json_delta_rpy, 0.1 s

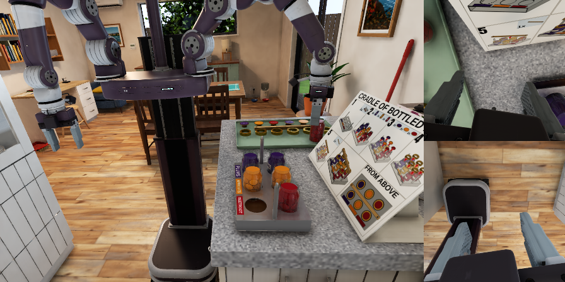R 358 -235 174, -1 0 -100, 19 -98 0, 67. L 191 614 177, 1 0 -100, 94 -34 1, 78. Base. Camera 1000 312 480, -90 -9 -43, -7 100 -6

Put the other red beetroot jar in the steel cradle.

{"left": {"position": {"x": -21.3, "y": 10.5, "z": -0.1}, "rotation": {"roll": 0.0, "pitch": 0.0, "yaw": -1.4}}}
